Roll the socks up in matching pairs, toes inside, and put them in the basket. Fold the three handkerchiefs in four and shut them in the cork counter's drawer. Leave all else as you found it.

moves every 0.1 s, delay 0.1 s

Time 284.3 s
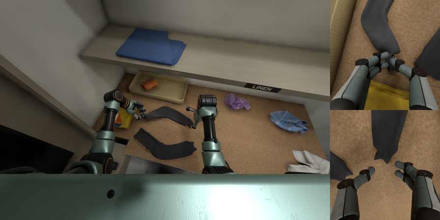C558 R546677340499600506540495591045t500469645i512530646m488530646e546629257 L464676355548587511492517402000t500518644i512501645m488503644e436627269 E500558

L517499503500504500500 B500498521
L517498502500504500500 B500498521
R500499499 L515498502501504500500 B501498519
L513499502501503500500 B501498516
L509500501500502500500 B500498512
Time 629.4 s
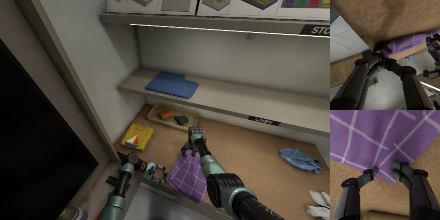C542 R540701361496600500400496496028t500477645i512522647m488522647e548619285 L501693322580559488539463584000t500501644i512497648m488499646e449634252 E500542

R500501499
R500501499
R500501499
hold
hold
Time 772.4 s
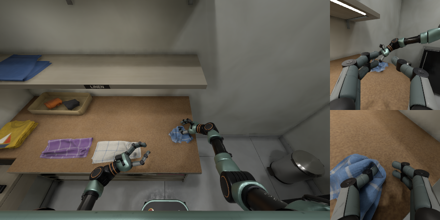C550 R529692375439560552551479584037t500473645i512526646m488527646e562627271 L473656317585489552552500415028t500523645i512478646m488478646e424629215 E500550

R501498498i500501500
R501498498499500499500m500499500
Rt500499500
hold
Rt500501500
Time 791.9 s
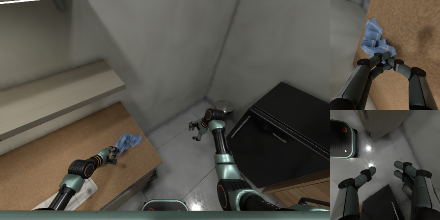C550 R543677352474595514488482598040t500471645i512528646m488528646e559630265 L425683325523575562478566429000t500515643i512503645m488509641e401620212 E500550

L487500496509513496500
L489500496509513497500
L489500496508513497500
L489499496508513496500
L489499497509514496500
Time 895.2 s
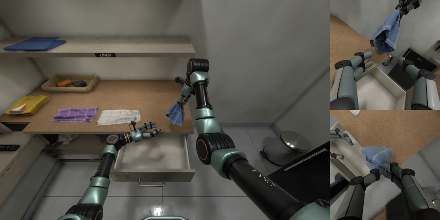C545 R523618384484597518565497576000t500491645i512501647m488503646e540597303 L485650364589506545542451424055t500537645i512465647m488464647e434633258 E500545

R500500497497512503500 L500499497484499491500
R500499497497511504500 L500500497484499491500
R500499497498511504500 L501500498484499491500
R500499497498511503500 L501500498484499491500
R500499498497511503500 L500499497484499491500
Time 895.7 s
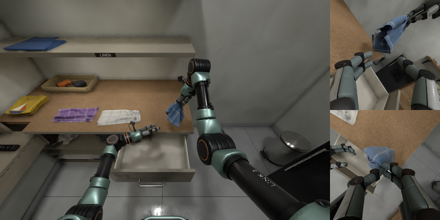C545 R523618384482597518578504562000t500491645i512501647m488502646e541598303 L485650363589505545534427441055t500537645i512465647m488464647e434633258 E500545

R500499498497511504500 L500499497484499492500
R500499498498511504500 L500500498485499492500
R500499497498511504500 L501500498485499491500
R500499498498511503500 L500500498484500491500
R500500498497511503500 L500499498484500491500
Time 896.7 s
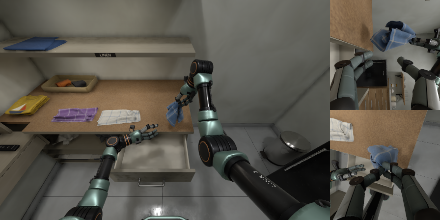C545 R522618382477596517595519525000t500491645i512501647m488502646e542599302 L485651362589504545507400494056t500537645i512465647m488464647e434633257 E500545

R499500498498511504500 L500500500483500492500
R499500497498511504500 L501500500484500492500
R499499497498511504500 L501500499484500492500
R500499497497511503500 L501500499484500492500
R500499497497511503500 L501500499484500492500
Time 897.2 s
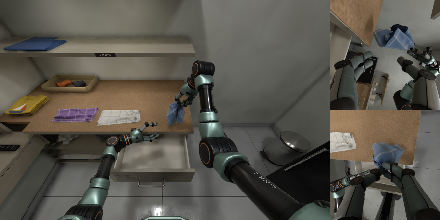C545 R522619382473595518596526505000t500491645i512501647m488502646e543601301 L485651362590504544492403524056t500537645i512465647m488464647e434633258 E500545

R499500497497511504500 L500500500484500492500
R499500497498512504500 L500501500484500491500
R499500497498512504500 L501500499484500491500
R499499497498511503500 L501500499484500492500
R500499497497511503500 L501500499484500492500
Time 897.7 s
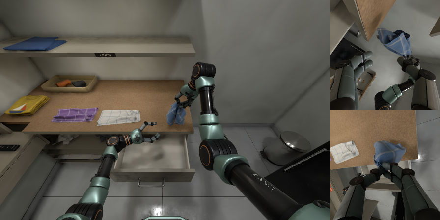C545 R521619381471594519593532483000t500491645i512501647m488502646e543602300 L485652362590502543478417551056t500537645i512465647m488464647e434632259 E500545

R500499497497511504500 L500500499483500492500
R500500498498511504500 L500500499484500492500
R499500498498511504500 L501500500484500492500
R499499497497511503500 L501500499484500492500
R499499497497511503500 L501500499484500492500
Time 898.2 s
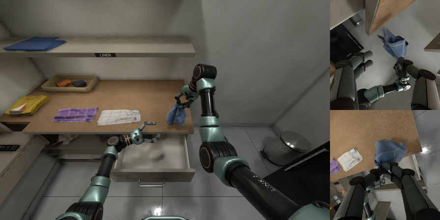C545 R521619380469593521585537463000t500491645i512502647m488502646e543604299 L486653362591502542467440573056t500537645i512465647m488464647e434632260 E500545

R499499497498511504500 L500500499484500492500
R499499497498511504500 L500500500484500492500
R500500497497511503500 L500500499484500492500
R499500497497511503500 L501501499484500492500
R499499497498510504500 L501501499485500492500
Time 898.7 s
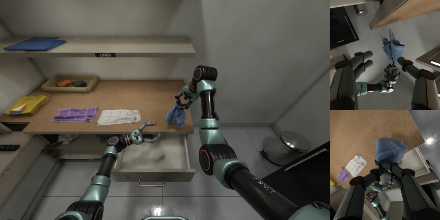C545 R520620379468592522574539445000t500491645i512502647m488502646e543606297 L486653362591501542461470587056t500537645i512465647m488464647e434632261 E500545

R500499498499506502500 L501499499491500495500
hold
R500499499500501500500 L500499499499500500500
hold
hold
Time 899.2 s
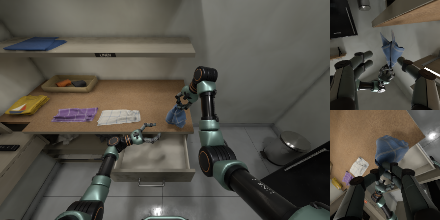C545 R520619379467591524568540439000t500491645i512502647m488502646e542607297 L486653362591500542459483590056t500537645i512465647m488464647e434632261 E500545

hold
hold
hold
hold
hold
hold
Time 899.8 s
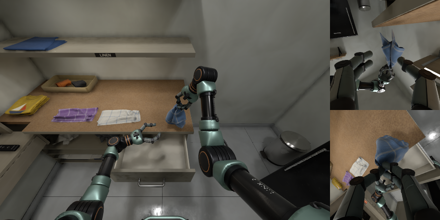C545 R520620379467591524568540439000t500491645i512502647m488502646e542607297 L486653362591500542459483590056t500537645i512465647m488464647e434632261 E500545

hold
hold
hold
R501499498501495500500 L501497501500501500500
R501499498502491501500 L501496503500502500500
R502500498502490501500 L501496504500503500500
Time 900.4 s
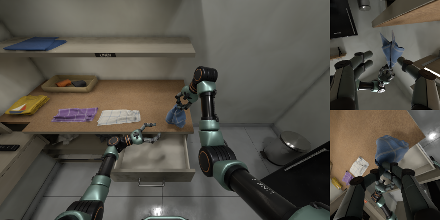C545 R520620379467591523570541441000t500491645i512502647m488502646e543607297 L486653362591500541460483590056t500537645i512465647m488464647e434632261 E500545

R502500498502490501500 L501496504
R501500497502490500500 L501495504499502500500
R501499497502489500500 L501495504499503499500
R501499497502489500500 L501495504500503499500
R502499498503489501500 L501496504500503500500
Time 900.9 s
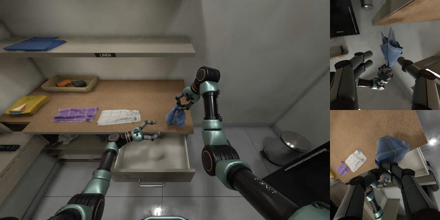C545 R520620378462590520579543456000t500491645i512501647m488502646e545607297 L486651365593500537464484592056t500537645i512465647m488464647e434630266 E500545

R501500498503490501500 L502496504499503500500
R501500497502490500500 L502495504499503500500
R501500497502490500500 L501495504500502500500
R501499498502490501500 L501496504500502500500
R501499498502489501500 L501496504500503500500
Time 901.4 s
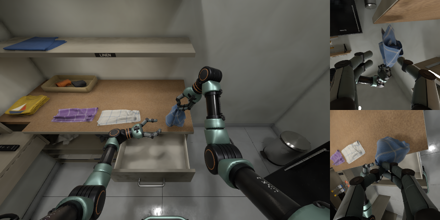C545 R521620377458589516585545474000t500491645i512501647m488502646e548606298 L487650367595500532468485594056t500537645i512465647m488464647e434628272 E500545

R502499498502489500500 L501495504499503500500
R502500498502490500500 L501495504499503500500
R501500497502490501500 L501496503
L501497502500501500500
R500499498501498500500
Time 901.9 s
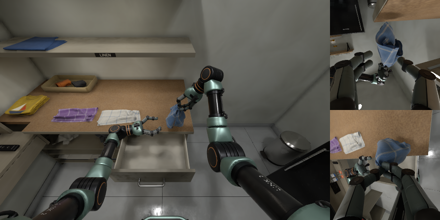C545 R521621376454588510588547494000t500491645i512501647m488502646e550605299 L487648370596500528473486595056t500537645i512465647m488464647e434625277 E500545

R500498499
hold
hold
hold
hold
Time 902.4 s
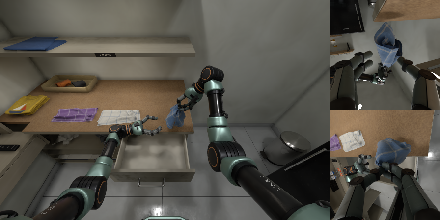C545 R521620377454588510588547494000t500491645i512501647m488502646e550605299 L487648370596500527473486595056t500537645i512465647m488464647e434625278 E500545

hold
hold
hold
hold
hold
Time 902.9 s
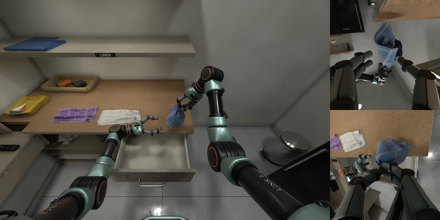C545 R521620377454588510588547494000t500491645i512501647m488502646e550605299 L487648370596500527473486595056t500537645i512465647m488464647e434625278 E500545

hold
hold
hold
hold
R499491497500501502500 L498497497501500498500
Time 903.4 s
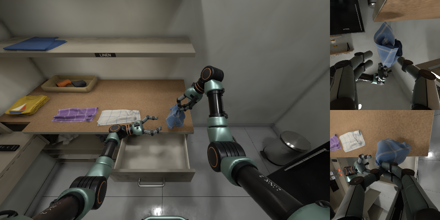C545 R521620377454588510588547494000t500491645i512501647m488502646e550605299 L487648370596500527473486595056t500537645i512465647m488464647e434625278 E500545

R499484496499502505500 L496496495501500496500
R499480495499502507500 L496496494501500495500
R498480495499502507500 L496496495502499495500
R498481495499503506500 L496496495502499495500
R498480495499503506500 L495496495502499494500
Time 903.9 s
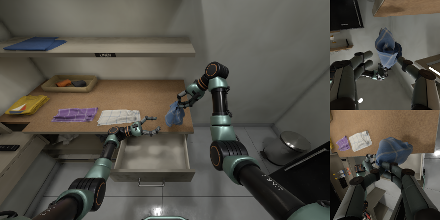C545 R520612375446584511583555491000t500491645i512501647m488502646e552604300 L485646369596492528471486595056t500537645i512465647m488464647e433625277 E500545

R498480495499502507500 L495495495502500494500
R498481495500502507500 L496495495501500495500
R499481495500503507500 L496495495501500495500
R499481495499503506500 L496496494502499495500
R498480496499502506500 L496496494502499495500
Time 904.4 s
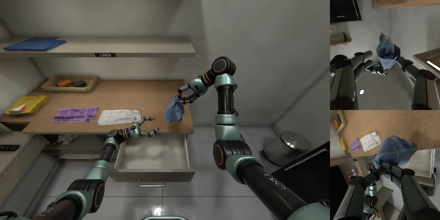C545 R519603373438577513576564486000t500492645i512501647m488502646e555604300 L483644366594482528469487594056t500537645i512465647m488464647e432626276 E500545

R498480496499502507500 L496495495502499495500
R498480495499503507500 L496495495501500495500
R498481495499503506500 L496496495501500495500
R498480495500502506500 L496496494501500494500
R498481495500502507500 L496495495502499494500
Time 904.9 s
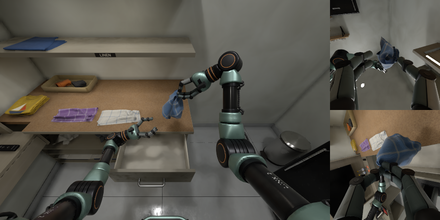C545 R518592371430570515567572481000t500492645i512501647m488502646e558603301 L481642364592473529467487594056t500537645i512465647m488464647e432626274 E500545

R495482495499502506500 L497493495502499494500
R492483495499502505500 L498491496502499494500
R490483496499502505500 L498490496502500493500
R489484495499502505500 L498490496502500493500
R489483495500502505500 L498490496502499493500
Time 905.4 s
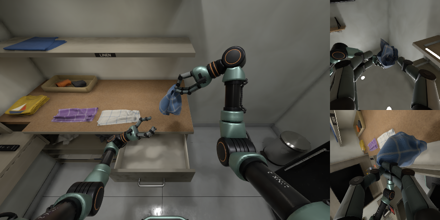C545 R514584370424563517559578478000t500492645i512501647m488502646e558602302 L479639363588462528465488593056t500537645i512465647m488464647e432627274 E500545

R489483495500502505500 L498491496502499493500
R490483495500502505500 L498490496502499493500
R490483495499502505500 L498490497502499493500
R490483496499502505500 L498490496502499493500
R490483496500501505500 L498490496502500493500
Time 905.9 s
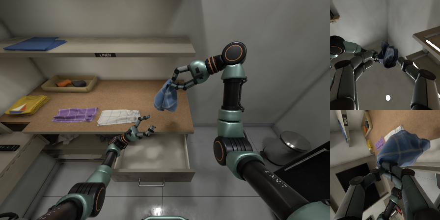C545 R508575368419556519551582475000t500492645i512501647m488502646e555601303 L478634361582450529462490592056t500537645i512465647m488464647e433627273 E500545

R490483495500501505500 L498490496502500493500
R490484495500502505500 L498490497502499493500
R490484495499502505500 L498490496502499493500
R490484495499502505500 L498490495502499493500
R490483495500502504500 L498490496502499493500
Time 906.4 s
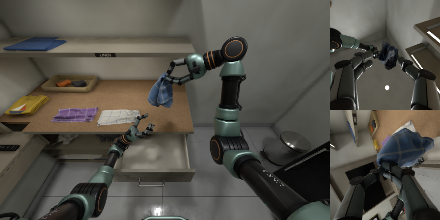C545 R503567366415549521543586473000t500492645i512501647m488502646e552600303 L476629360574439528459492591056t500537645i512465647m488464647e435627273 E500545

R490484495500502504500 L498491496502499493500
R490483495499502505500 L498490496502500493500
R491484496499502505500 L498491496502500494500
R494489497 L499493498502499496500
hold
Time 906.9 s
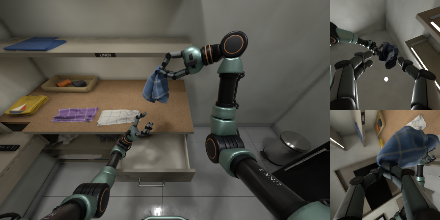C545 R497558365413542524535589470000t500492645i512501647m488502646e548598304 L475624359566430526457494590056t500537645i512465647m488464647e437627273 E500545

hold
hold
hold
hold
L501498498
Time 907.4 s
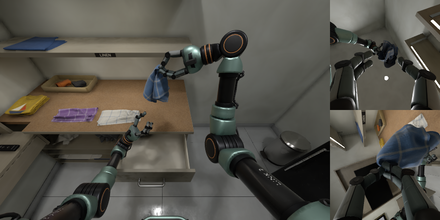C545 R497558365413542524535589470000t500492645i512501647m488502646e548598304 L475624359566429526457493590056t500537645i512465647m488464647e437627273 E500545

hold
hold
L500499498
hold
hold
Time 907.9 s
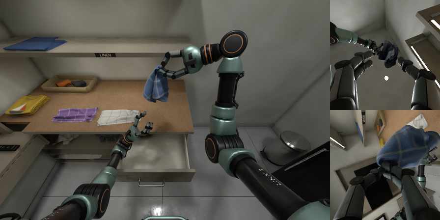C545 R497558365413542524535589470000t500492645i512501647m488502646e548598304 L475624358566429526457493590056t500537645i512465647m488464647e437627273 E500545

hold
hold
hold
hold
hold
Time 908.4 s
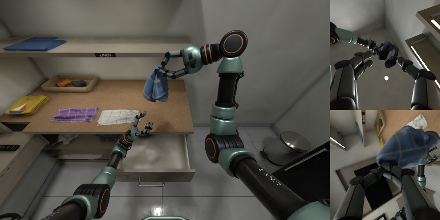C545 R497558365413542524535589470000t500492645i512501647m488502646e548598304 L475624358566429526457493590056t500537645i512465647m488464647e437627272 E500545

hold
hold
hold
hold
hold
hold
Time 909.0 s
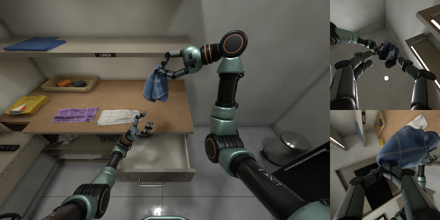C545 R497558365413542524535589470000t500492645i512501647m488502646e548598304 L475624358566429526457493590056t500537645i512465647m488464647e437627272 E500545

hold
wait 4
R499497504500501500500 L500496504499498500500t500504500i500495500m500496500
R499496509500502500500 L500493510499496500500t500511500i500488500m500489500
R499496512501503500500 L500491512499494500500
R499496512501504500500 L500491513499494500500
